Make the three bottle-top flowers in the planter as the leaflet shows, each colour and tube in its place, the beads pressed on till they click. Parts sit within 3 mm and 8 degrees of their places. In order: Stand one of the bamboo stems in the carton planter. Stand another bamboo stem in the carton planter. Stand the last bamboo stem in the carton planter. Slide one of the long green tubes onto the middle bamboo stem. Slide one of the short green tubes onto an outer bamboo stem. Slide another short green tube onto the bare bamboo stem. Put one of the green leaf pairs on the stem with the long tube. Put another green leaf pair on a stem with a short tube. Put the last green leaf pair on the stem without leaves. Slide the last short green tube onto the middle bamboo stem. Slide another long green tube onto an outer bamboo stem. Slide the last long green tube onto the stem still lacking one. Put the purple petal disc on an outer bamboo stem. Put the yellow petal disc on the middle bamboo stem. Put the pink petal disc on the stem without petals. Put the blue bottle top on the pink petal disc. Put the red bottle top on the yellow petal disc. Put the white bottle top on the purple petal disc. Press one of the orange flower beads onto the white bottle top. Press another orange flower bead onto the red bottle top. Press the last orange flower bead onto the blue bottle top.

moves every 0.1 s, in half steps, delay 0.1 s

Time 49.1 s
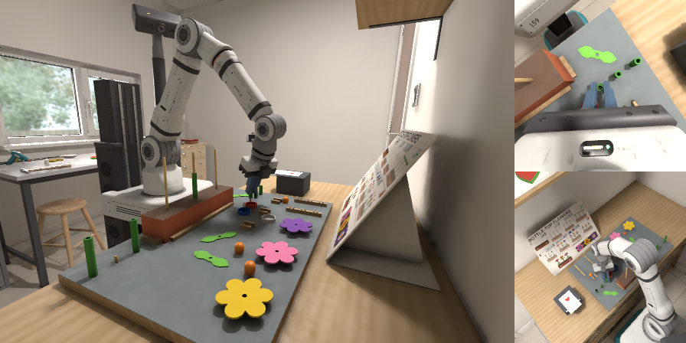C512 R495557438477591534582500557011e450440451

R498396499
R495394497
R489394493
R484396488
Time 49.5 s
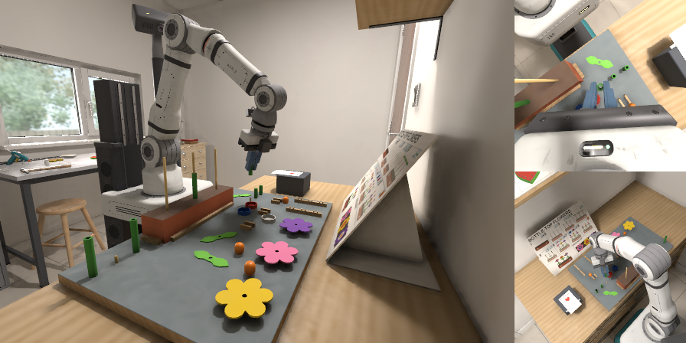C512 R495536437477591534582500557011e439435457

R475400480
R465408473
R448424459
R437442450
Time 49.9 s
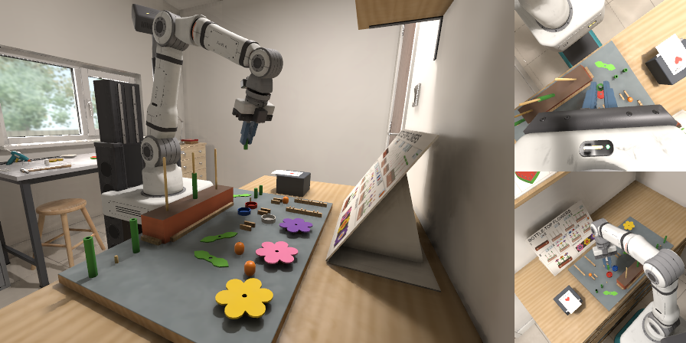C512 R490515434477591534582500557011e429432461

R432466445
R435490448
R454516470
R473532493
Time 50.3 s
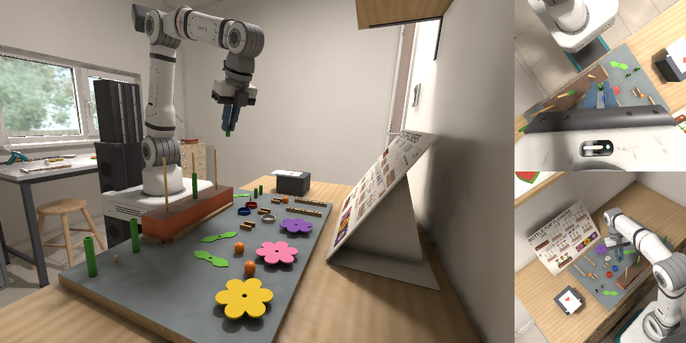C512 R477507423477591534583499556011e423431462

R487528506
R492514507
R495504504
hold
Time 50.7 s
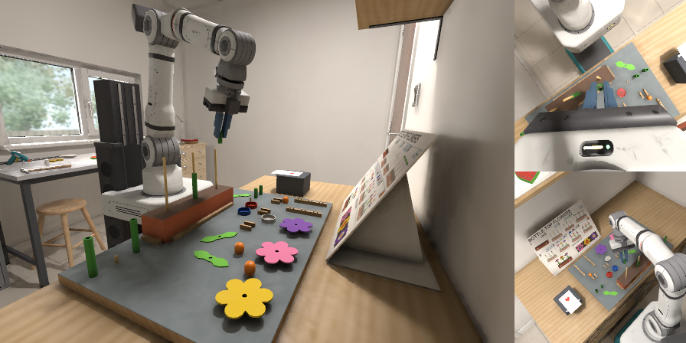C512 R473512423476591534582500557011e422431462

hold
hold
R492506507
R483512513
R480512516
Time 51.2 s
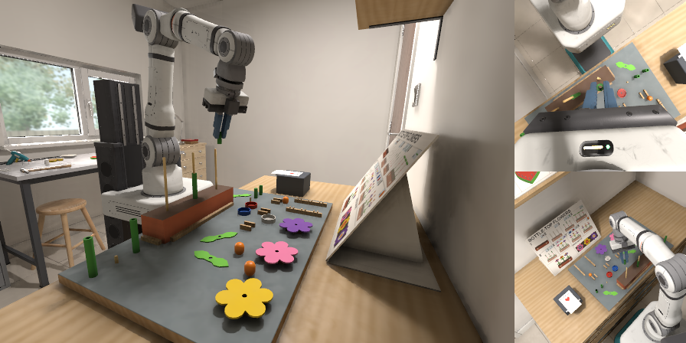C512 R472513423476591534582500557011e421430463

R485512513
R492512507
R496512501
R500510500
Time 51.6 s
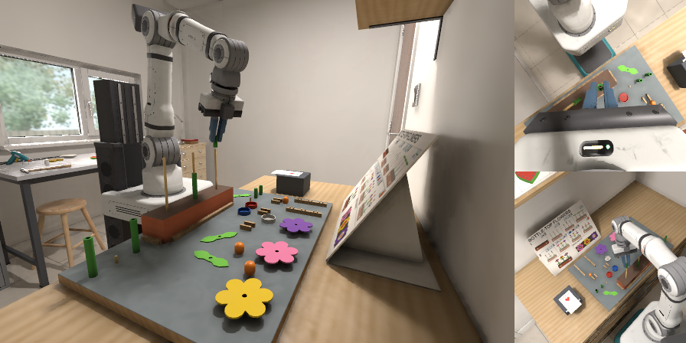C512 R469516426476591534582500557011e419430465

R500510500
R500506500
hold
hold
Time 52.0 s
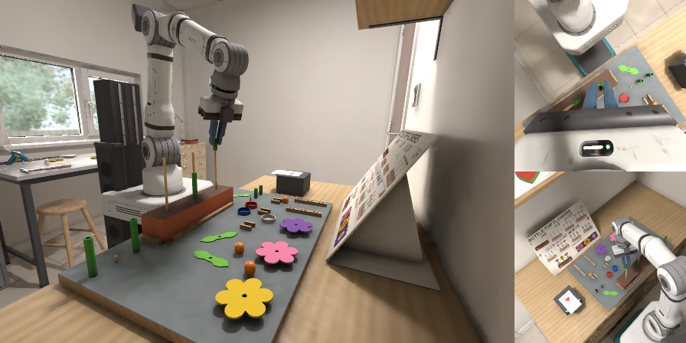C512 R469518426476591534582500557011e419430464

R501520502
R501544502
R501566502
R502578501
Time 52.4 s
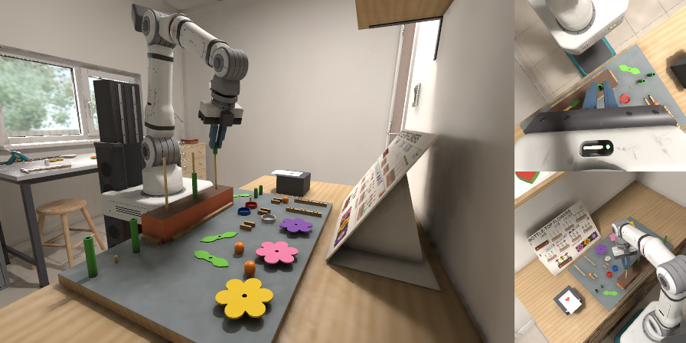C512 R469522426476591534582500557011e421430463

R501586502
R500586500
R500574500
R500556500
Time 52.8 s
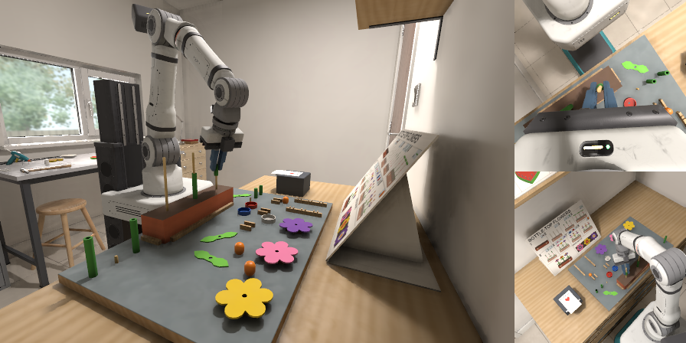C512 R469539426476591534582500557011e427432457

R500534500
R500518500
R500508500
hold
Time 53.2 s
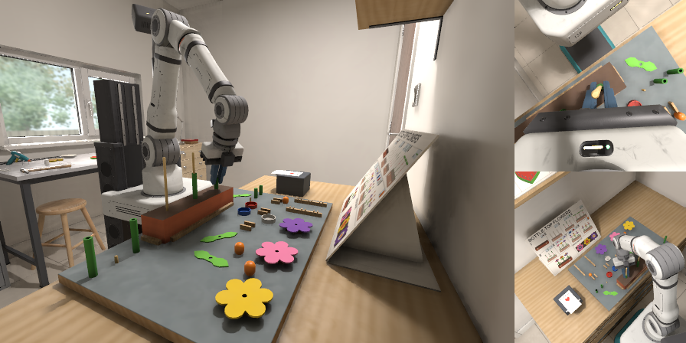C512 R469548426476591534582500557011e431434453

hold
R500500500
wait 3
R500500500500500500513
hold
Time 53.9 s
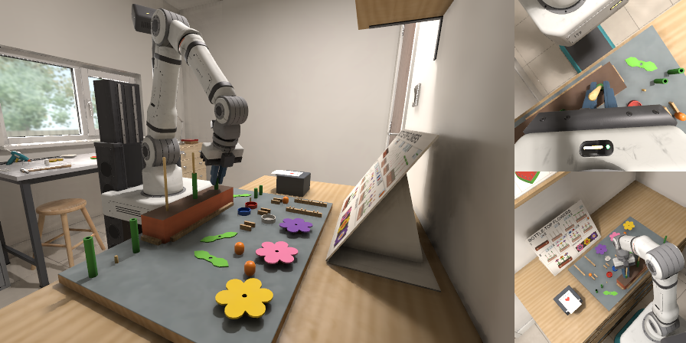C512 R469548426476591534582500557011e431434453

hold
hold
hold
hold
